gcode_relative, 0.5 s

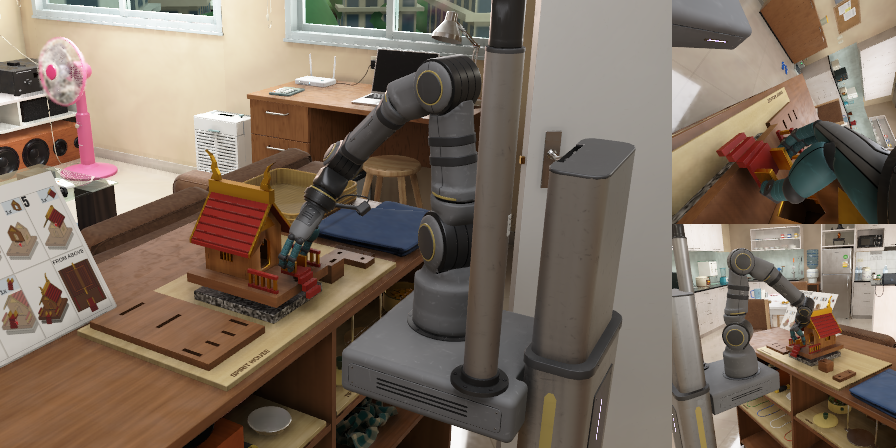R 381 16 111, 34 -3 -94, -2 100 -4, 36, tips 13 13 105, 20 62 105, 6 62 105. Base. Camera -419 1183 728, 48 -80 -36, -86 -52 0

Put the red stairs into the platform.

G91 G1 X-1.0 Y-0.2 Z-8.0 A0.0 B0.5 C0.0 S21.0
